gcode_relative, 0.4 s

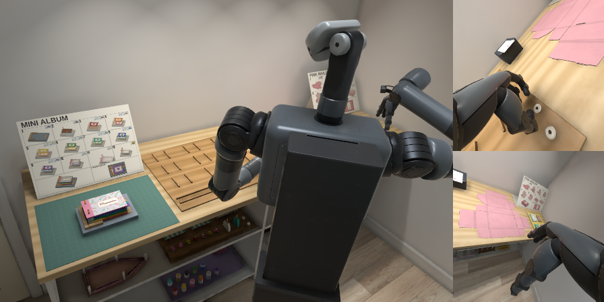R 538 -282 338, 0 0 -100, 100 0 0, 96, tips 17 -13 122, 29 106 123, 6 107 125, -18 107 121. L 582 163 34, -2 0 -100, -92 -40 2, 17, tips 17 -23 107, 26 -70 109, 6 -44 75, -13 -40 67. Base. Camera -700 115 847, 84 15 -52, 21 -97 7

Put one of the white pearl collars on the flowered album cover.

T2 G91 G1 X1.0 Y-1.7 Z-1.0 A-0.2 B0.1 C-0.1 S17.3
